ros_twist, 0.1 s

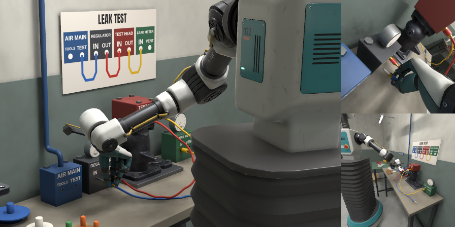R 174 -610 849, -1 2 -100, -72 -69 0, 5, tips 22 36 124, 25 60 127, 5 53 125, -10 43 56, -22 42 51. Base. Camera 564 889 1411, -35 -91 -22, -94 35 1

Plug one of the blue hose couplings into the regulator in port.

twist: {linear: {x: 0.014, y: -0.005, z: 0.010}, angular: {x: 0.01, y: 0.00, z: -0.09}}
gripper: {position: 0.000}
thumb: {thumb_x: 0.000, thumb_y: 0.000, thumb_z: 0.000}
index: {index_x: 0.000, index_y: 0.000, index_z: 0.000}
middle: {middle_x: 0.000, middle_y: 0.000, middle_z: 0.000}
ring: {ring_x: 0.000, ring_y: 0.000, ring_z: 0.000}
little: {little_x: 0.000, little_y: 0.000, little_z: 0.000}
cmd_vel: {linear: {x: 0.000, y: 0.000}, angular: {z: 0.00}}
